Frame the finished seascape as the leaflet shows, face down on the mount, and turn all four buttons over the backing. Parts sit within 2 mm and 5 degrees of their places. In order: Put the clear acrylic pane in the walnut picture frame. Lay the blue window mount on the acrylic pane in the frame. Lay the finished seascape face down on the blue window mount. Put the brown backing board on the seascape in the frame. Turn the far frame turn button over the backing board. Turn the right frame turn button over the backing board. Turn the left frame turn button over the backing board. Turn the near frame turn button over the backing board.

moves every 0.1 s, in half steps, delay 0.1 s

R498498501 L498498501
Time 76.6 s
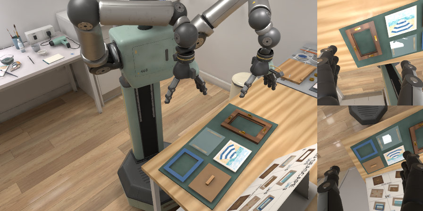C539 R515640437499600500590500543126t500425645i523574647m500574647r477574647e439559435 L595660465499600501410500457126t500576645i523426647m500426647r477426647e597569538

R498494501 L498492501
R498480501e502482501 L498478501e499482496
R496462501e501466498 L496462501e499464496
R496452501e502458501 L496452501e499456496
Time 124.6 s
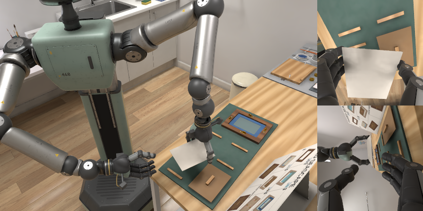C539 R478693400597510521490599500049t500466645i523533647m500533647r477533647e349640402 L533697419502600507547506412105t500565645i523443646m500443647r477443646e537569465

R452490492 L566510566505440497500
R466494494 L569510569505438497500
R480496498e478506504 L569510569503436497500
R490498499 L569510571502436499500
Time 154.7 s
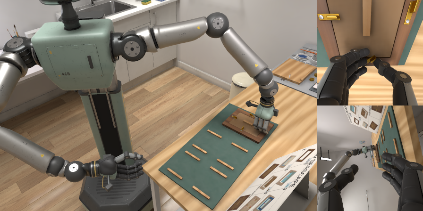C539 R468691398597510521490600500049t500466645i523533647m500533647r477533647e338638402 L614717465512599500568492573012t500516645i523490645m500486646r477487647e550597492

L492508498498446499500t500496499i500491504
L492508498500444500500i500491504
L492508498500442500500
L493508496500442500500m500503500
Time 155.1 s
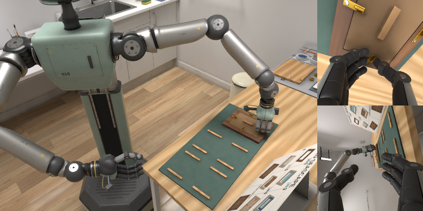C539 R468691398597510521490600500049t500466645i523533647m500533647r477533647e338638402 L613717464511599504534492594012t500516645i523488646m500486647r477487647e551599492

L495510496500444500500t500495498i500491503
L494510498501450498500
L496508499501462498500i500490504
L496508499m500503499
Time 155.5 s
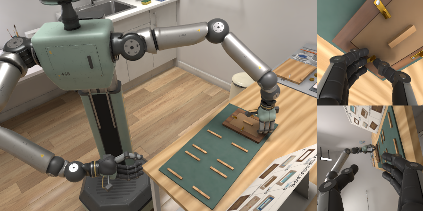C539 R468691398597510521490600500049t500466645i523533647m500533647r477533647e338638402 L612717464509599508498492600011t500515645i523488646m500486647r477487647e551603492

L498506501501516498500
L498504501501544498500t500494498
L495494503501544498500m500503499
L494484505501532498500m500501499
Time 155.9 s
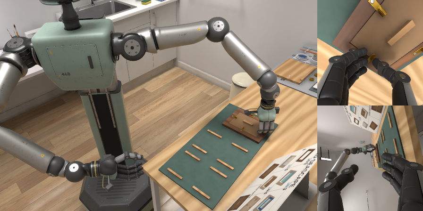C539 R468691398597510521490599500049t500466645i523533647m500533647r477533647e338638402 L612717463510599506514493599007t500513645i523484648m500488647r477487647e551601492

L493472508t500498499i500496501m500499500
L494462521501504498500t500501500i500503499
L490472549t500503501i500507497
L485486577t500504501i500507497
